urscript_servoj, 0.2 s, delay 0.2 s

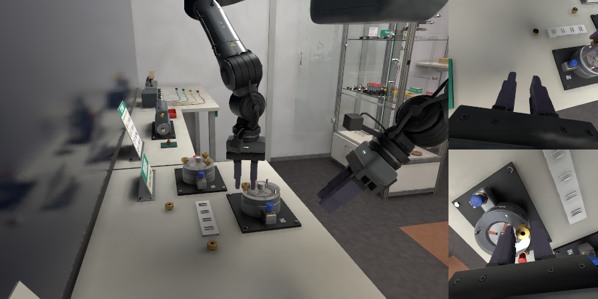R joints 79 2 -128 90 -52 -12 -58, 354 -7 934, 0 0 -100, 84 -55 0, 29. L joints 24 80 -87 125 9 -22 -125, 331 263 1006, 55 -38 -74, -58 -82 -1, 26. Torso joints 639. Base. Camera 742 681 1299, -41 -85 -33, -90 43 -1
servoj([1.3707, 0.0271, -2.2267, 1.5782, -0.9123, -0.2084, -1.0143]) # right
rq_move(177) # right
servoj([0.4253, 1.4014, -1.5243, 2.1859, 0.1626, -0.3817, -2.1886]) # left
rq_move(185) # left
set_torso([0.639])
set_base([0.000, 0.000, 0.0000])

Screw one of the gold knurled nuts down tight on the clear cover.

servoj([1.3712, 0.0311, -2.2222, 1.5834, -0.9143, -0.2112, -1.9248]) # right
servoj([0.4263, 1.4035, -1.5238, 2.1883, 0.1613, -0.3823, -2.1877]) # left
set_base([0.000, 0.000, -0.0002])
